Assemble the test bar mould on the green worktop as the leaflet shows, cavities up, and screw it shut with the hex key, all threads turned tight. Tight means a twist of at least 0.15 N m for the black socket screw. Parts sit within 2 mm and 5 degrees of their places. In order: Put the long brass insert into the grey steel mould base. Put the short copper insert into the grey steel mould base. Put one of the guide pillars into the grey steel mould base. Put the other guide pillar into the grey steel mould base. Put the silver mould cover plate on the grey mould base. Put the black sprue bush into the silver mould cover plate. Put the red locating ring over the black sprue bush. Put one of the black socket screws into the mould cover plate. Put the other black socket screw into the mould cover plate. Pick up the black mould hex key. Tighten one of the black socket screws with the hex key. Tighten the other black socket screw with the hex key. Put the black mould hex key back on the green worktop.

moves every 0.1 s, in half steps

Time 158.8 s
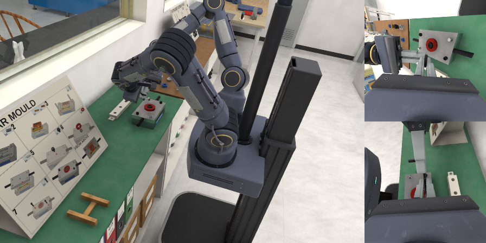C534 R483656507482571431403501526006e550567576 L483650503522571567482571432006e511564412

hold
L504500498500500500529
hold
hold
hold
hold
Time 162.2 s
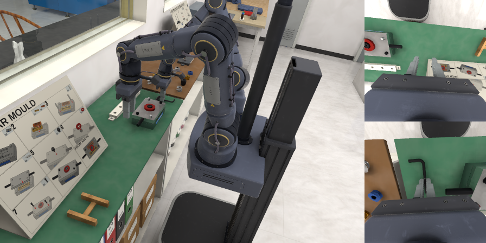C534 R505682554500600499479500402006e552565576 L478643456500600500473500404035e534553411

hold
hold
hold
hold
R502484499
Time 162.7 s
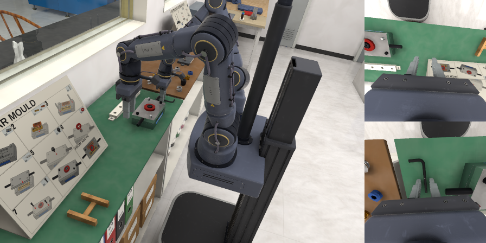C534 R505682554500600499479499402022e552565576 L478643456500600500473500404035e534553411

R504460498
R514430497
R530404493
R535402490
R531426490500500500500
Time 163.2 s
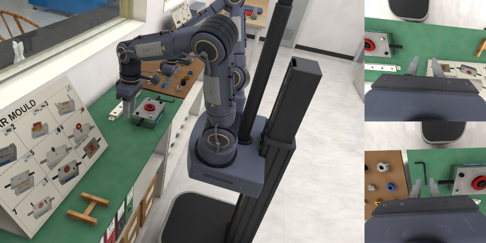C534 R510661552500600500479500402022e569557571 L478643456500600500473500404035e534553411

R519456494
R510480497
hold
hold
hold
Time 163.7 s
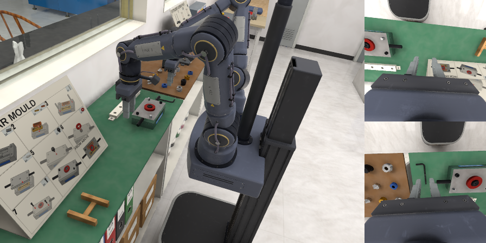C534 R512657552500600500479500402022e575554568 L478643456500600500473500404035e534553411

hold
hold
hold
hold
hold
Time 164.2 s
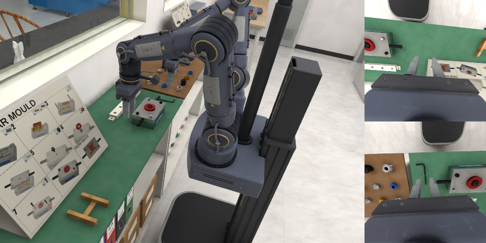C534 R512657552500600500479500402022e575554569 L478643456500600500473500404035e534553411

done
